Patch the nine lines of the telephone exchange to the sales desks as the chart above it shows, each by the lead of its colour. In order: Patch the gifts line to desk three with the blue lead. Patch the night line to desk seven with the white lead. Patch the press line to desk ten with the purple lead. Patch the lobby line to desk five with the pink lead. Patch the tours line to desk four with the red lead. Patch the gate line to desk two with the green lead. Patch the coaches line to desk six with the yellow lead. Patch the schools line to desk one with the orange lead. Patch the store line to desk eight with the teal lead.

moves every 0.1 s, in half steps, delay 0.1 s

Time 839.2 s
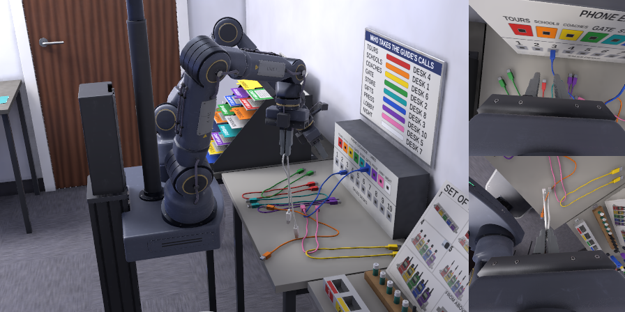C523 R530652616495599487592500462003e482575569 L569696701549587511522500402028e489586702

R509476545
R505484530
R501492512
hold
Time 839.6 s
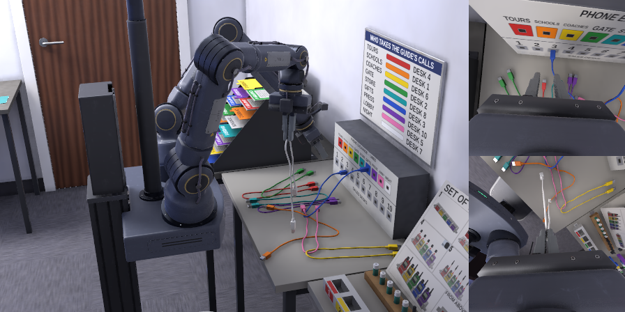C523 R532648624495599487592500462003e487575572 L569696701549587511522500402028e489586702

hold
hold
hold
hold
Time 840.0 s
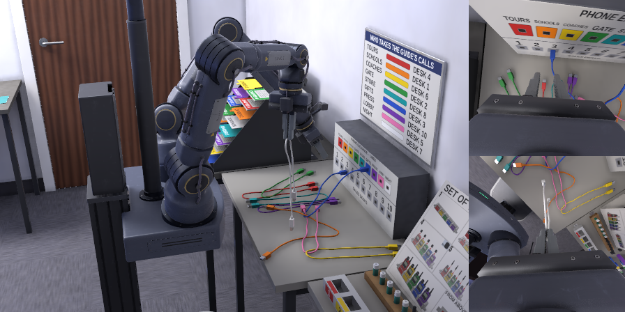C523 R532648624495599487592500462003e487575572 L569696701549587511522500402028e489586702

hold
hold
hold
hold
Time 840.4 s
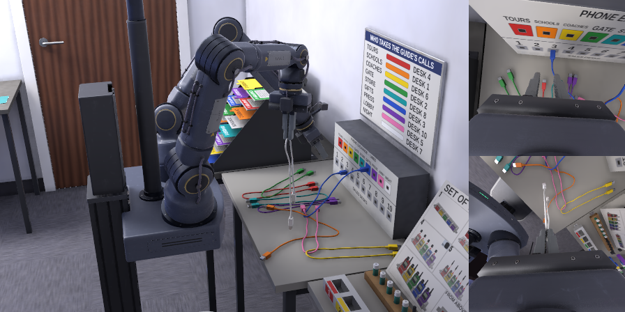C523 R532648624495599487592500462003e487575572 L569696701549587511522500402028e489586702

hold
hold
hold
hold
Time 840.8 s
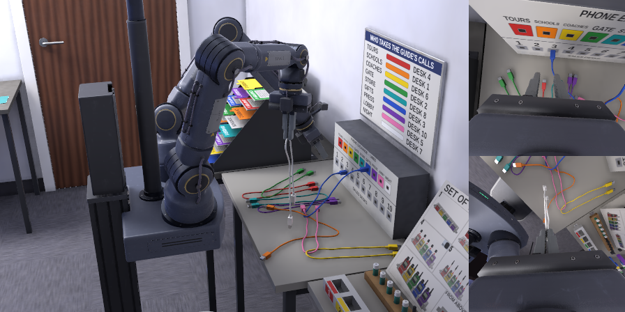C523 R532648624495599487592500462003e487575572 L569696701549587511522500402028e489586702

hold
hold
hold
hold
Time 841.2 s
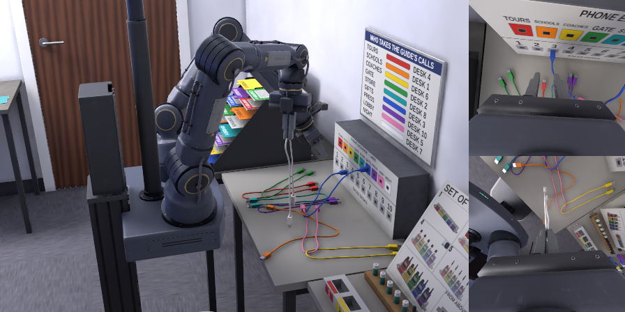C523 R532648624495599487592500462003e487575572 L569696701549587511522500402028e489586702

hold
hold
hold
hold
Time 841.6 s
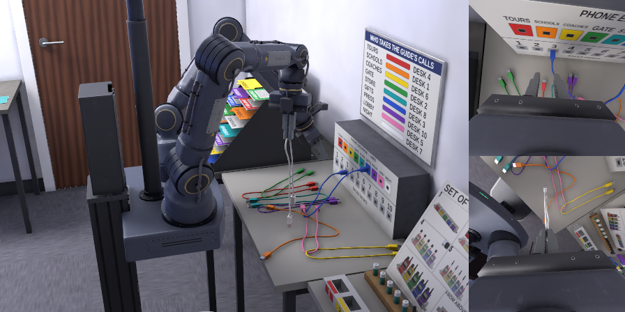C523 R532648624495599487592500462003e487575572 L569696701549587511522500402028e489586702

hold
R510494500
R526490498
R550486494
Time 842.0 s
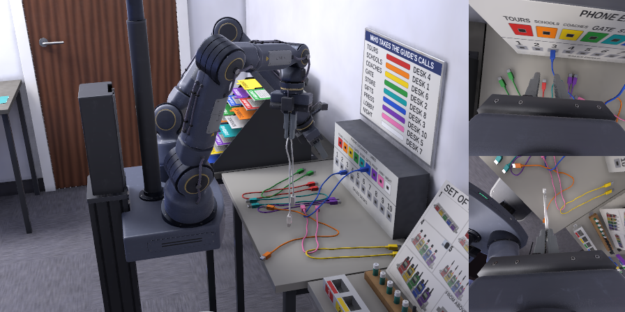C523 R535647624495599487592500462003e488575572 L569696701549587511522500402028e489586702

R570482494
R581482493501498498500
R585486495501494498500
R585494496501490498500
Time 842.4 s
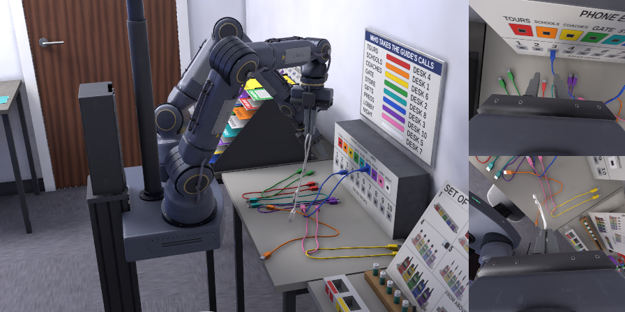C523 R551643623495599488593500464003e497578576 L569696701549587511522500402028e489586702

R585502496501488498500
R586510498503484497500
R584514499505482497500
R584516499505480497500
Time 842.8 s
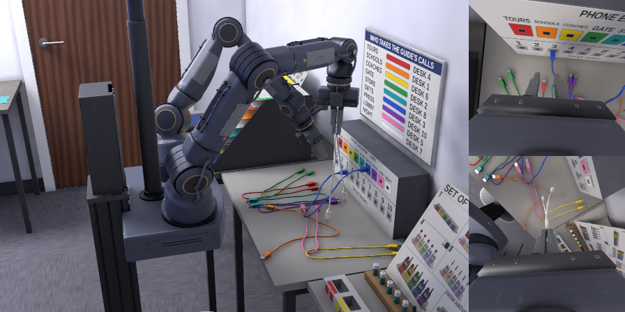C523 R570645622497599490597500474003e509584581 L569696701549587511522500402028e489586702

R576520501504480499500
R557538499504484499500
R530556495503488497500e529526493
R499566494
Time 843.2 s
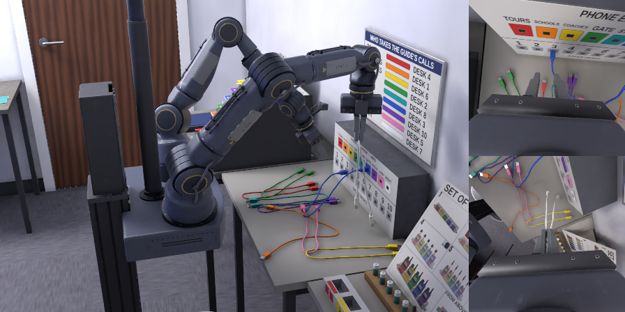C523 R583653622499600493599500486003e518591583 L569696701549587511522500402028e489586702

R476568493
R457568492
R446566488
R428560484
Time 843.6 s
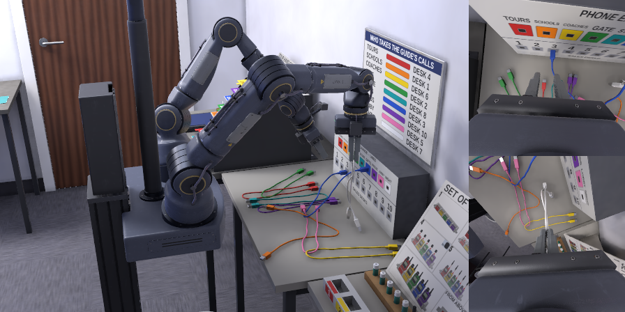C523 R576668620500600493599499487003e515589578 L569696701549587511522500402028e489586702

R413552479
R405546479
R400548478
R403552480500502502500
